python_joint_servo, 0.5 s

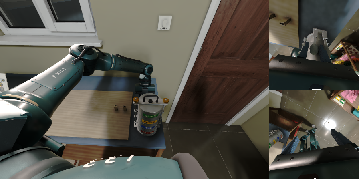R joints 165 93 -134 127 -72 115 -111, 281 -381 379, 0 1 -100, -48 -88 -1, 110. L joints 88 21 -118 62 120 -75 54, 504 141 117, -32 -13 -94, 36 -93 1, 35. Torso joints 480. Base. Head 23 43. Camera 106 32 614, 67 29 -68, 39 -92 0
right.servo_j([2.872, 1.617, -2.335, 2.221, -1.254, 2.016, -1.941])
right.gripper.move(0.110)
left.servo_j([1.542, 0.366, -2.051, 1.087, 2.103, -1.316, 0.936])
left.gripper.move(0.035)
torso.move(0.480)
base.move(0.000, 0.000, 0.000)
head.move(0.401, 0.749)

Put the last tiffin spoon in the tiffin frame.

left.servo_j([1.582, 0.378, -2.028, 1.089, 2.110, -1.366, 0.938])
left.gripper.move(0.032)
head.move(0.398, 0.749)
